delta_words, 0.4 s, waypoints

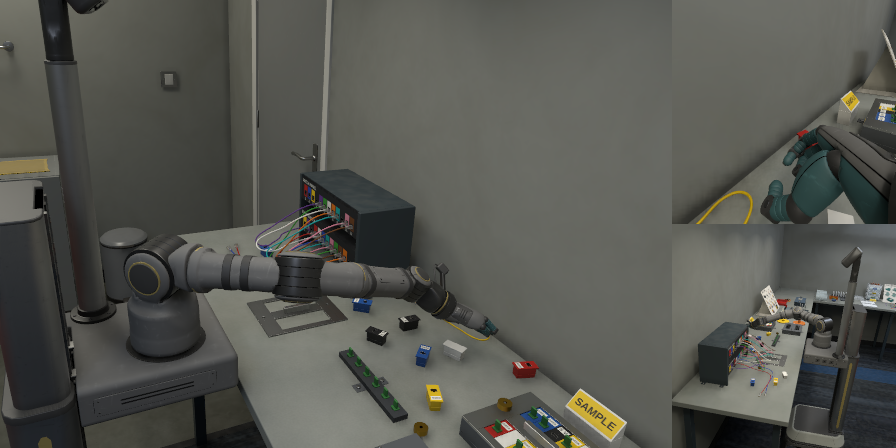R 368 650 1054, 50 70 52, 72 0 -70, 13, tips 15 22 91, 14 57 92, 5 37 62. Base. Camera 706, 2 36 93, 100 -5 0

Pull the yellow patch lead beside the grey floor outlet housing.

R right 11 down 13 away 9 cw 1 open 1t500500499i500500500m500500500 B500500500
